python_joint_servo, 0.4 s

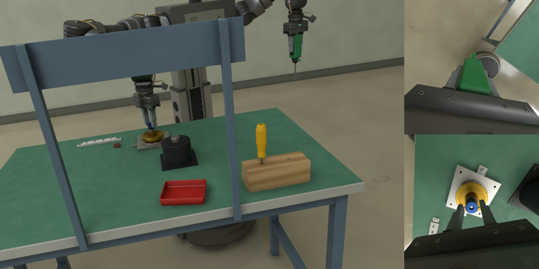R joints 109 69 -124 127 -73 -5 -139, 370 -432 88, 0 0 -100, 97 26 0, 36. L joints 134 48 -122 134 -72 22 -9, 396 317 254, 0 0 -100, 0 -100 0, 42. Torso joints 774. Base. Camera 1594 -835 575, -81 42 -41, 49 86 -10
right.servo_j([1.896, 1.201, -2.165, 2.217, -1.269, -0.082, -2.433])
right.gripper.move(0.036)
left.servo_j([2.343, 0.833, -2.136, 2.333, -1.254, 0.387, -0.154])
left.gripper.move(0.042)
torso.move(0.774)
base.move(0.000, 0.000, 0.000)

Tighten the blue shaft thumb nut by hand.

right.servo_j([1.907, 1.196, -2.176, 2.216, -1.268, -0.076, -1.997])
right.gripper.move(0.017)
left.servo_j([2.351, 0.833, -2.133, 2.331, -1.257, 0.396, -0.155])
left.gripper.move(0.030)
torso.move(0.773)
